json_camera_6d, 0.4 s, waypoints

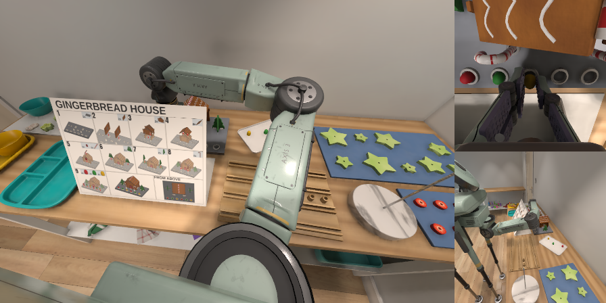R -186 -52 613, 0 64 77, 99 8 -7, 16. Base. Head 13 50. Camera 1341, 0 -64 -77
{"arm": {"position": [-0.186, -0.052, 0.613], "rotation": [0.105, -0.763, 0.638, 0.995, 0.077, -0.071], "gripper": 0.016}, "base": [0.000, 0.000, 0.000], "head": [0.220, 0.872]}

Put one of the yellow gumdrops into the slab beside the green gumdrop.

{"arm": {"position": [-0.186, -0.047, 0.619], "rotation": [0.105, -0.762, 0.639, 0.995, 0.083, -0.064], "gripper": 0.014}, "base": [0.000, 0.000, 0.000], "head": [0.219, 0.872]}
